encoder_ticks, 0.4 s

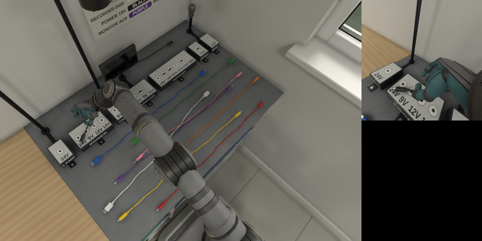R joints 2 63 -9 44 57 55 -34, 689 85 892, -13 52 -85, 97 24 0, 12, tips 14 22 90, 14 57 91, 5 36 62. Torso joints 492. Base. Camera 205 105 1655, 29 -34 -90, -70 -72 5
2065,2769,1949,2545,2699,2672,1667,12,14,22,90,14,57,91,5,36,62,492,0,0,2048

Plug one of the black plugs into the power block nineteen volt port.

2068,2804,1972,2523,2697,2702,1605,12,14,22,90,14,57,91,5,36,62,492,0,0,2048
